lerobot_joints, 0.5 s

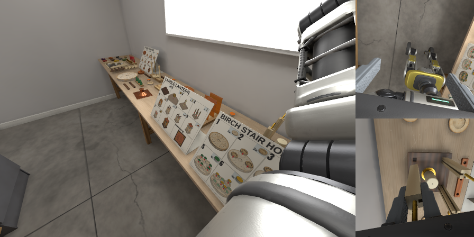R joints 134 49 86 73 52 72 48, 70 -714 1082, 1 0 -100, -26 96 0, 22. L joints 156 32 -105 86 145 -115 59, 305 152 1407, 0 0 -100, 0 -100 0, 110. Torso joints 490. Base. Head -35 40. Camera 110 -49 1373, 63 -44 -64, -57 -82 0
{"right_j1.pos": 134.5, "right_j2.pos": 48.7, "right_j3.pos": 85.9, "right_j4.pos": 73.1, "right_j5.pos": 52.5, "right_j6.pos": 71.7, "right_j7.pos": 48.1, "right_grip.pos": 20, "left_j1.pos": 155.5, "left_j2.pos": 32.0, "left_j3.pos": -104.9, "left_j4.pos": 85.5, "left_j5.pos": 144.8, "left_j6.pos": -114.8, "left_j7.pos": 58.7, "left_grip.pos": 100, "t1.pos": 489.6, "forward.pos": 0.0, "left.pos": 0.0, "turn_left.pos": 0.0, "pan.pos": -34.9, "tilt.pos": 39.9}

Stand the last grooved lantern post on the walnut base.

{"right_j1.pos": 128.5, "right_j2.pos": 53.2, "right_j3.pos": 94.7, "right_j4.pos": 74.0, "right_j5.pos": 55.5, "right_j6.pos": 64.3, "right_j7.pos": 60.8, "right_grip.pos": 0, "left_j1.pos": 155.6, "left_j2.pos": 32.0, "left_j3.pos": -104.9, "left_j4.pos": 85.3, "left_j5.pos": 144.8, "left_j6.pos": -115.0, "left_j7.pos": 58.6, "left_grip.pos": 100, "t1.pos": 488.5, "forward.pos": 0.2, "left.pos": 0.0, "turn_left.pos": 0.0, "pan.pos": -34.8, "tilt.pos": 39.9}
